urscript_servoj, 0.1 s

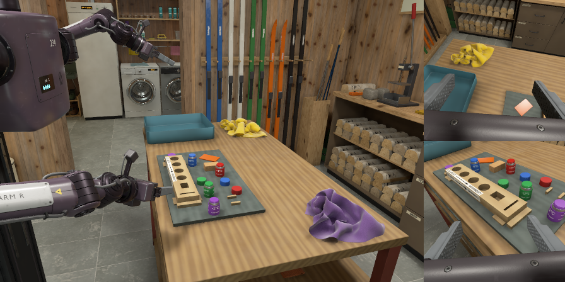R joints 9 60 -56 120 -9 -3 -143, 387 -34 981, 42 80 -43, 89 -46 2, 91. L joints 94 127 -68 142 -59 -17 -58, 393 489 1290, 79 33 -51, 37 -93 -4, 110. Torso joints 857. Base. Camera 505 -786 1414, 6 93 -36, 100 -6 1
servoj([0.1647, 1.0558, -0.9861, 2.1002, -0.1651, -0.0505, -2.5041]) # right
rq_move(44) # right
servoj([1.6341, 2.2235, -1.1857, 2.4722, -1.0320, -0.3043, -1.0205]) # left
rq_move(0) # left
set_torso([0.857])
set_base([0.000, 0.000, 0.0000])

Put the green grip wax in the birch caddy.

servoj([0.2658, 0.9031, -0.9884, 1.9998, -0.2569, -0.1495, -2.4622]) # right
rq_move(67) # right
servoj([1.6357, 2.2273, -1.1859, 2.4733, -1.0307, -0.3021, -1.0224]) # left
set_base([0.000, 0.000, 0.0002])
